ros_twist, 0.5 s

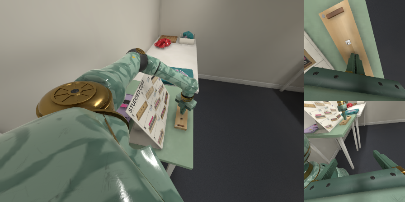R 276 -215 71, 42 81 -42, 89 -45 3, 110. L 500 361 31, 1 0 -100, 18 -98 0, 2. Base. Head 60 45. Camera 109 71 570, 36 62 -70, 87 -50 0

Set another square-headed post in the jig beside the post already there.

right_twist: {linear: {x: 0.000, y: 0.000, z: 0.000}, angular: {x: 0.00, y: 0.00, z: 0.00}}
right_gripper: {position: 0.110}
left_twist: {linear: {x: 0.003, y: 0.000, z: 0.004}, angular: {x: 0.00, y: 0.00, z: 0.00}}
left_gripper: {position: 0.017}
cmd_vel: {linear: {x: 0.000, y: 0.000}, angular: {z: 0.000}}
head: {pan: 0.00, tilt: 0.00}
